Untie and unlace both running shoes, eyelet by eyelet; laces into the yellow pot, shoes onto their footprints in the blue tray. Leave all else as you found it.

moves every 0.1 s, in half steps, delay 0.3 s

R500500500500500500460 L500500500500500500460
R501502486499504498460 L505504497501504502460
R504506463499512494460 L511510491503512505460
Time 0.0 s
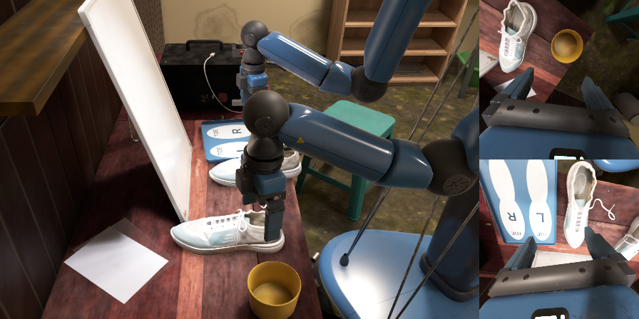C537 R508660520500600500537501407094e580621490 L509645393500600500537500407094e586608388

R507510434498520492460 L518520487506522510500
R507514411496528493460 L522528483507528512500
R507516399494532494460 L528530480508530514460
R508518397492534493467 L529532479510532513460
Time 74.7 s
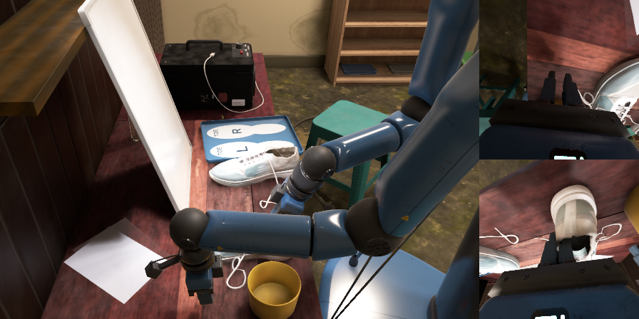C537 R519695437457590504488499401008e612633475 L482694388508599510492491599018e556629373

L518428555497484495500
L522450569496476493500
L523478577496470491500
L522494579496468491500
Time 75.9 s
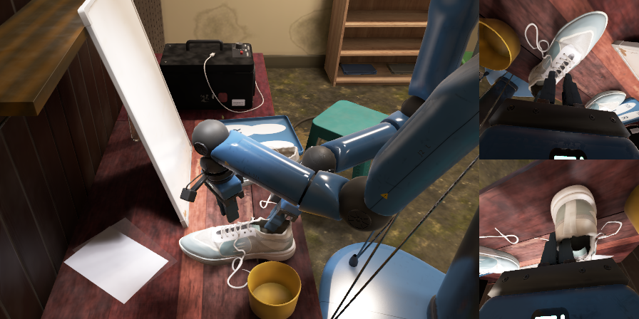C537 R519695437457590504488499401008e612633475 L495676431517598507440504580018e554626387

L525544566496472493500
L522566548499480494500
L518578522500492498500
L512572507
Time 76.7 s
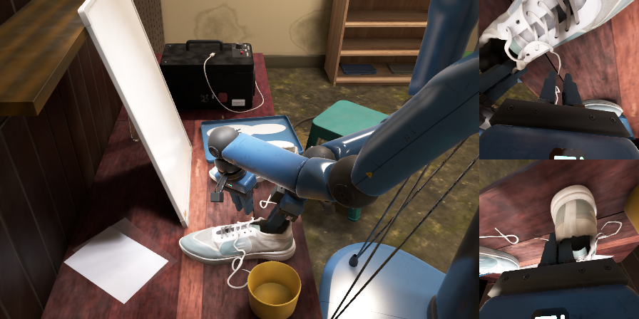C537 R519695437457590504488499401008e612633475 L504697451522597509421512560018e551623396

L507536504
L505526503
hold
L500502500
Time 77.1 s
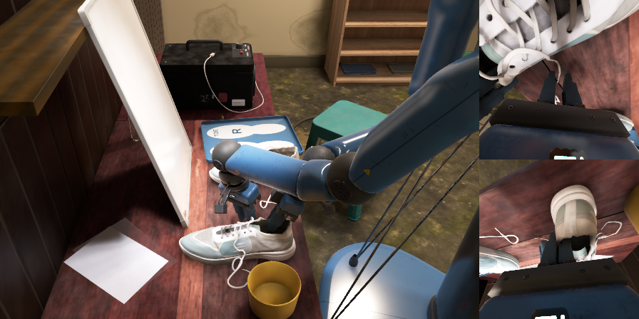C537 R519695437457590504488499401008e612633475 L506705451522597509421512560018e551622397

hold
hold
L500502500500500500483
hold
hold
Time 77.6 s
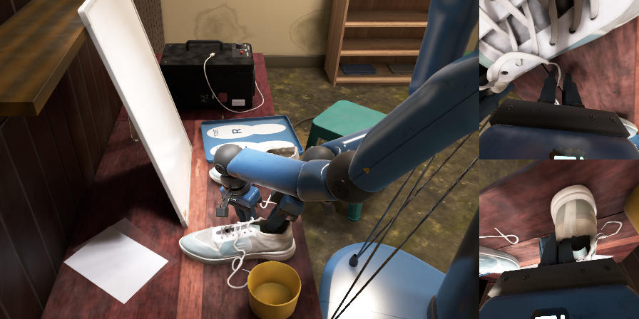C537 R519695437457590504488499401008e612633475 L506706451522597509421512560018e551622397

hold
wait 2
L500494500
L494474500
L489456499
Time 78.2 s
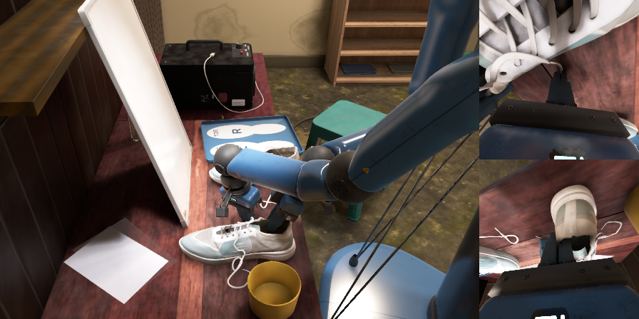C537 R519695437457590504488499401008e612633475 L506706451522597509421512560000e551622397

L487450499
L489458499
L496476499
hold
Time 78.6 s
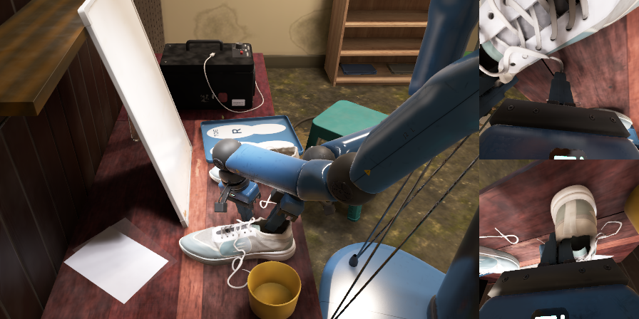C537 R519695437457590504488499401008e612633475 L505699451522597510421512560000e552623396

hold
L500498500
L500478492
L500456484500502500500
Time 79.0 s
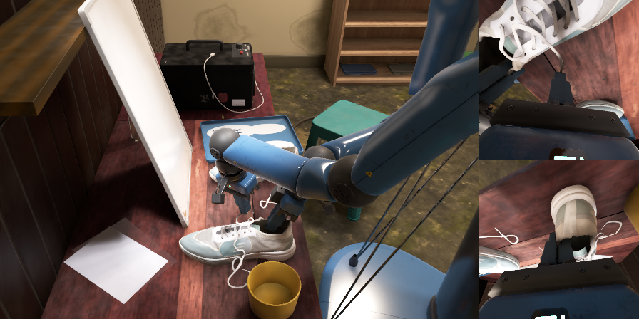C537 R519695437457590504488499401008e612633475 L504695451522597509421512560000e552623396

L499438473503512503500
L499430465506522507500
L497442466508528508500
L495456470509532510500
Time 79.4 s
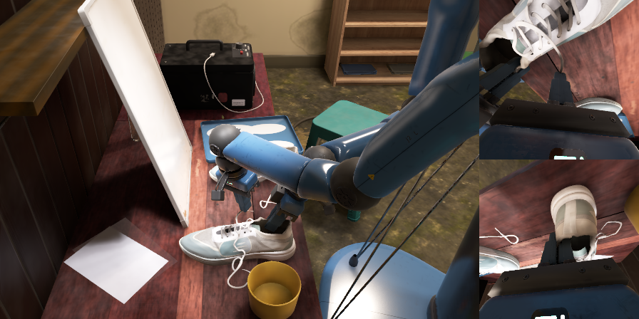C537 R519695437458590504488499401008e612633475 L504688449522597510422511562000e554625393

L493466473509534510500
L494472475509534510500
L496474476509534510500
L496474476509534510500
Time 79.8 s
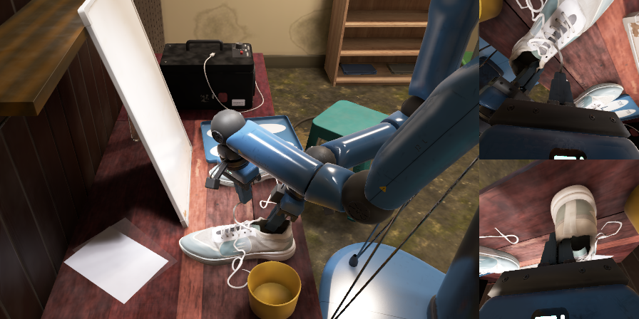C537 R519695437458590504488499401008e612633475 L503676441516598512438501578000e558627388

L493474473509534510500
L492476469509532510500
L488476460509532510500
L485478450507532511500
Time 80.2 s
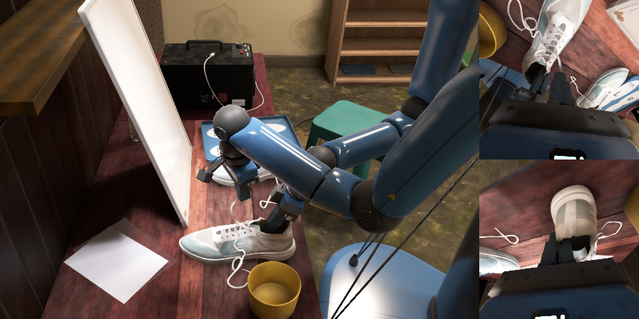C537 R519695437458590504488499401008e612633475 L502670436512598515461491591000e561629384

L478484431505526513500
L470492415501518514500
L466502405497510511500
L463508402491504506500
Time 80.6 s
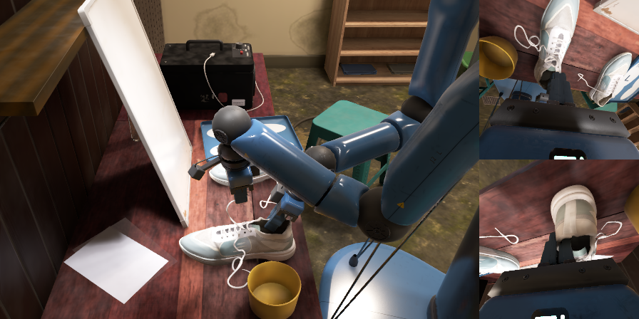C537 R519695437458590504488499401008e612633475 L499664426507598519485482597000e564630379

L465518404490500501500
L467530409489500497500
L472554429490502492500
L477578450491502490500
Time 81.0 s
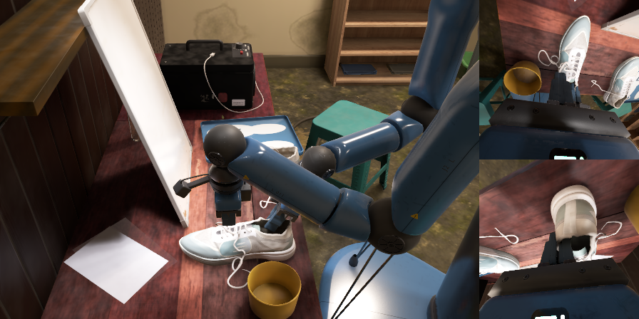C537 R519695437458590504488499401008e612633475 L492665404502599516493484599000e564631374

L484592469
L491592480
L494574485
L496550491
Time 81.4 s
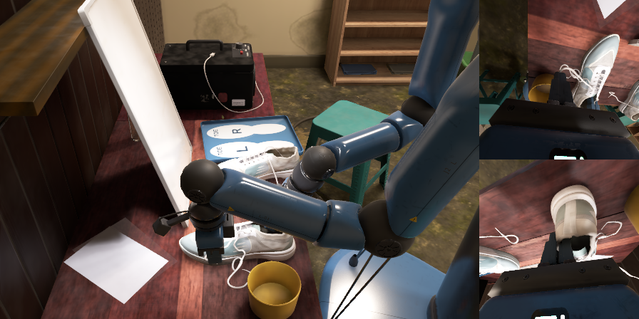C537 R519695437458590504488499401008e612633475 L486679390508599510493491599000e560630373

L497526497500500500500
hold
hold
hold
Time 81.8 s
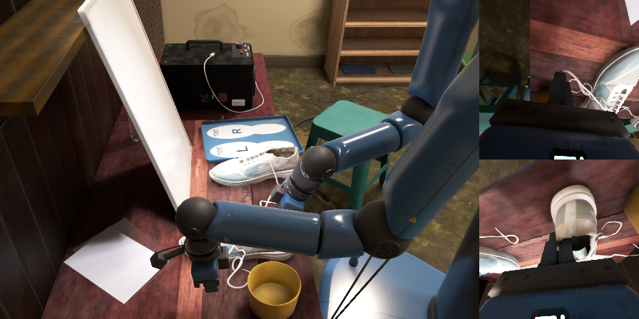C537 R519695437458590504488499401008e612633475 L485693387508599509493491599000e559630372

L500500500
hold
hold
hold
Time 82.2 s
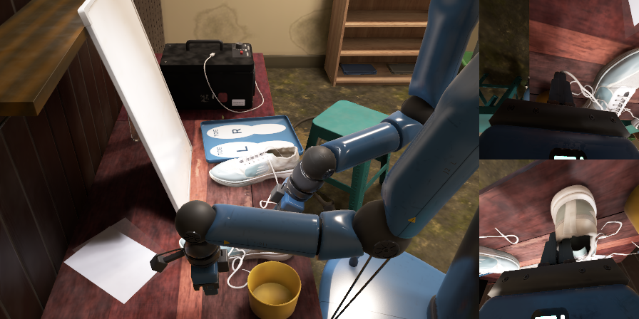C537 R519695437458590504488499401008e612633475 L485694387508599509493491599000e559630372

hold
hold
hold
hold
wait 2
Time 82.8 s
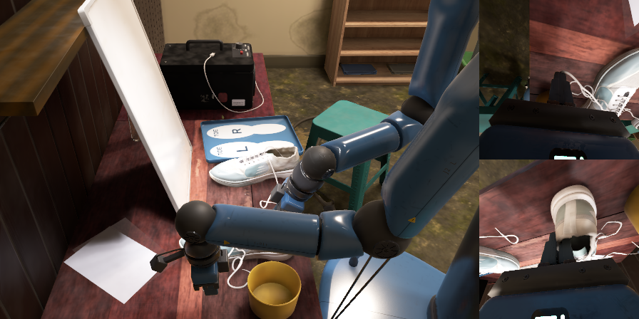C537 R519695437458590504488499401008e612633475 L485694387508599509493491599000e559630372

hold
hold
hold
hold
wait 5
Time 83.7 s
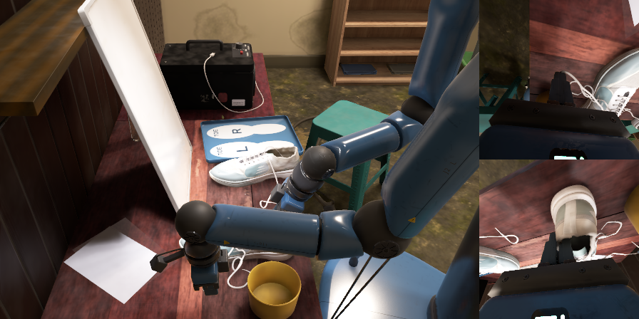C537 R519695437458590504488499401008e612633475 L485694387508599509493491599000e559630372

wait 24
L500500500500500500510
hold
hold
hold
L500496500
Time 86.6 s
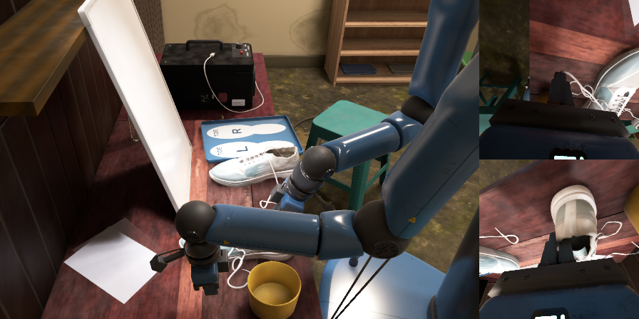C537 R519695437458590504488499401008e612633475 L485694387508599509493491599000e559630372

L504478499498500499500
L510454498495500497500
L515430502490502494500
L522422513487504491500
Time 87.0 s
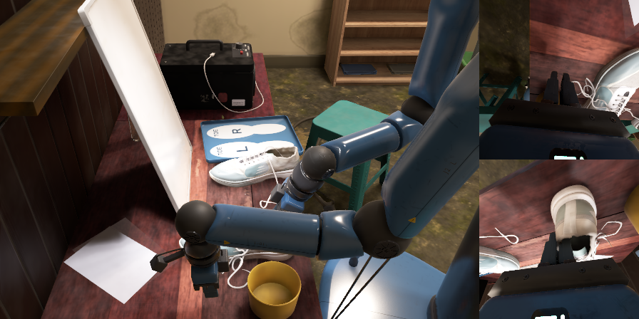C537 R519695437458590504488499401008e612633475 L485693387509599509493491599010e559630372

L532448544486504495500
L538484575485504500500
L541502591487504499500
L542504593490504501500
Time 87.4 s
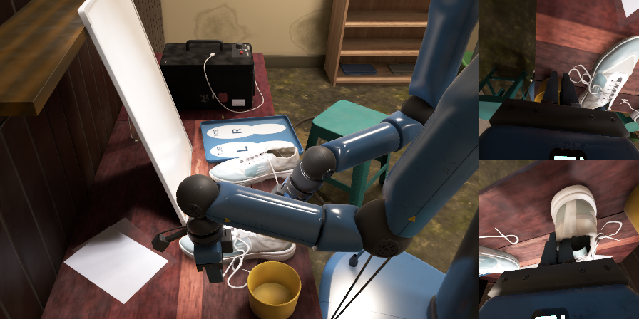C537 R519695437458590504488499401008e612633475 L490677391512599500495501600010e560630374

L542504593492504502500
L542506593494504501500
L540506593496504499500
L539506589495504495500
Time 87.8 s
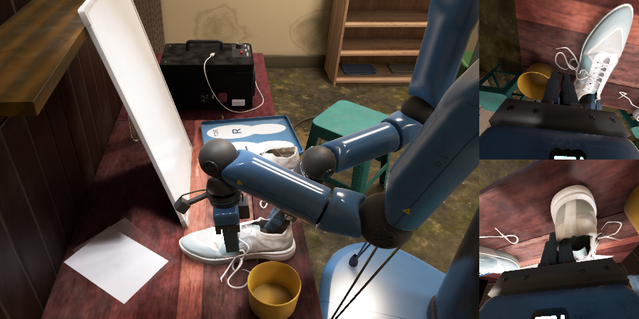C537 R519695437458590504488499401008e612633475 L500678411511599491498510600010e563630380

L531516575491502490500
L522530554488502485500
L507534529484500479500
L494532510482500476500
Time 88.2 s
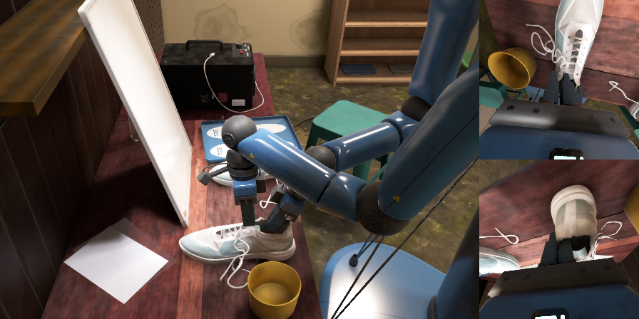C537 R519695437458590504488499401008e612633475 L507679429513598486501514599010e561628388

L486520501482500478500
L483508498485500483500
L479506497491500490500
L477508498
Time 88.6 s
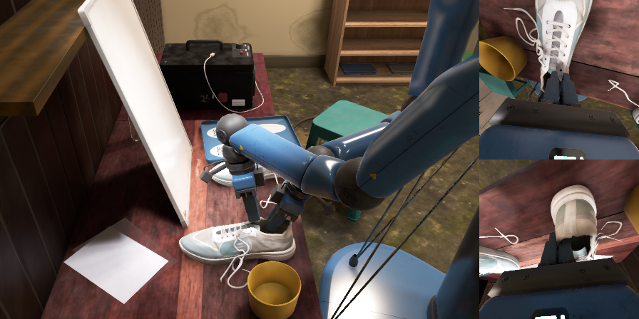C537 R519695437458590504488499401008e612633475 L508687434530591471505529596010e550621399

L485506500
L494506500
hold
hold
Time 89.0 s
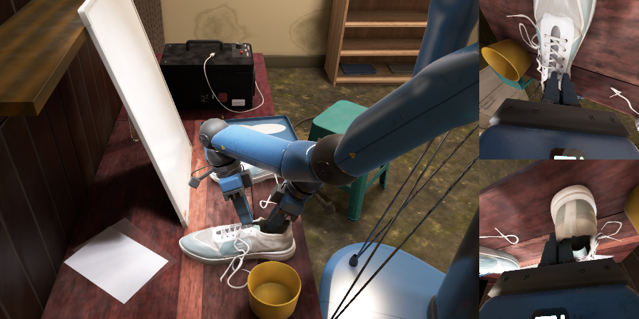C537 R519695437458590504488499401008e612633475 L504688434534588467507532594010e543616403

L500504500500500500490
hold
hold
hold
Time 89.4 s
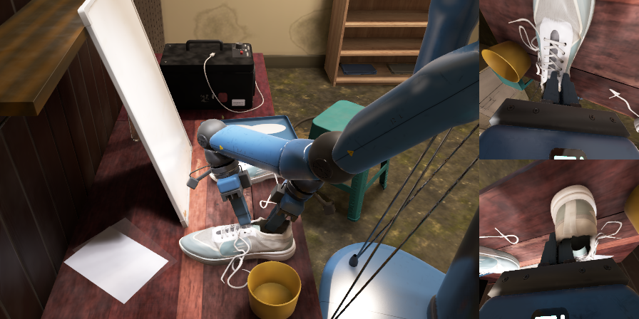C537 R519695437458590504488499401008e612633475 L504688434534588467507532594010e543615404

hold
L500506500
L500504500
L501494496502500501500
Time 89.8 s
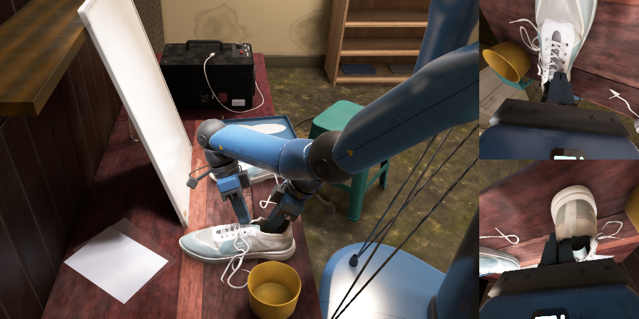C537 R519695437458590504488499401008e612633475 L503688434534588467507533594001e543615404

L499484490505500505500
L498484482509500510500
L496490476512500515500
L495492470510502514500
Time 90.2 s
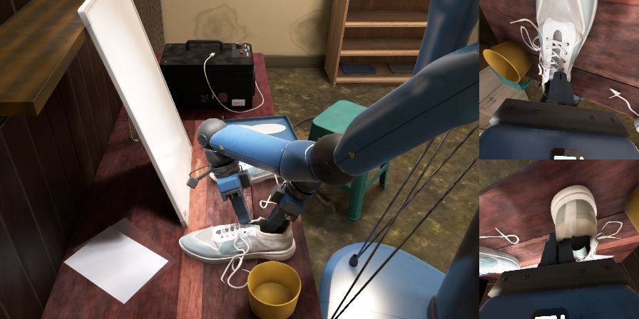C537 R519695437458590504488499401008e612633475 L503686433533589469506531595001e545618401

L495494470507502511500
L496498483503500505500
L499500494
hold
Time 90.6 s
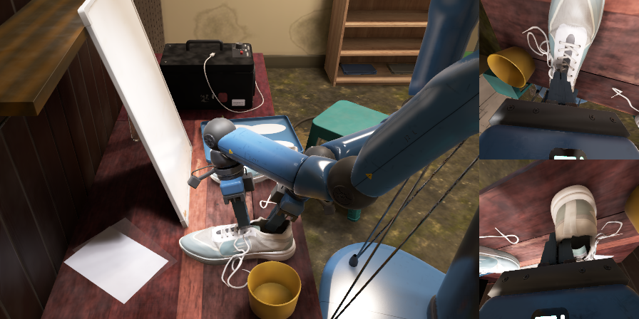C537 R519695437458590504488499401008e612633475 L502684427523594476504524597000e553624393

hold
hold
hold
L500500500500500500510
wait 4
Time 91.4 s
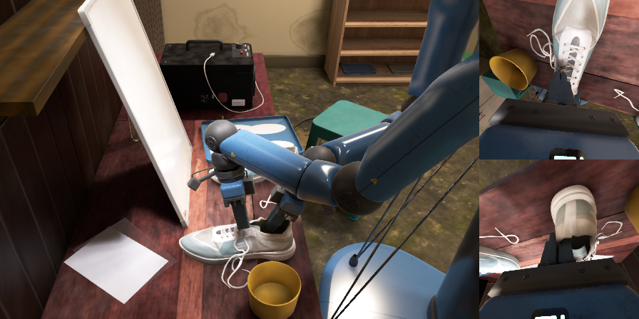C537 R519695437458590504488499401008e612633475 L502684426522595476504524597000e553624392

hold
L500496500503500503500
L500488500506500509500
L508482506509502512500
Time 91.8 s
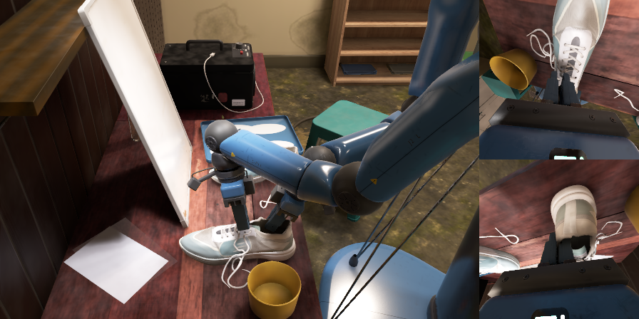C537 R519695437458590504488499401008e612633475 L502684426522595476504524597010e553624392

L524480521511502512500
L531492533505500503500
L528516536496498491500
L518530531487498483500
